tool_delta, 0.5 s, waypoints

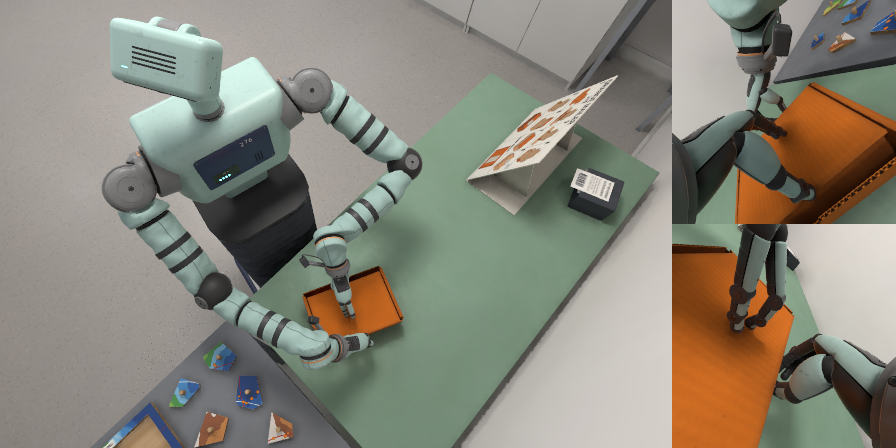R 14 1082 133, 5 100 1, 98 -5 19, 12, tips 13 27 104, 18 52 105, 3 52 105. L -27 1048 243, 2 100 -6, -35 6 93, 76, tips 13 6 104, 17 -79 107, 3 -86 106. Base. Camera 1143, -4 91 41, 100 4 0

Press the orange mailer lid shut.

R500500500500500500501t500500500i499500500m500499500 L500537488533500500505t500505500i501490497m500497500 B500500500
